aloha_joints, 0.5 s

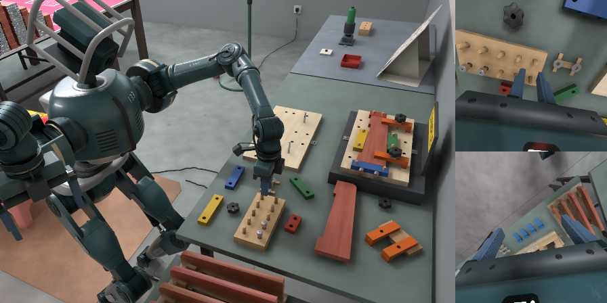R joints 159 66 -124 99 -60 115 -133, 350 -377 1087, 1 0 -100, 26 97 1, 110. L joints 115 19 -126 74 -58 74 -127, 550 132 860, -1 0 -100, -19 98 0, 22. Torso joints 253. Base. Camera 926 -588 1605, -46 65 -60, 83 56 -3
[2.007, 0.333, -2.192, 1.285, -1.017, 1.288, -2.218, 0.20, 2.767, 1.148, -2.167, 1.728, -1.045, 2.005, -2.323, 1.00, 0.253, 0.000, 0.000, 0.000]

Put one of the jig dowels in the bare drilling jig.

[1.994, 0.384, -2.170, 1.384, -1.085, 1.258, -2.154, 0.20, 2.767, 1.147, -2.167, 1.727, -1.044, 2.006, -2.324, 1.00, 0.252, 0.000, 0.000, 0.000]
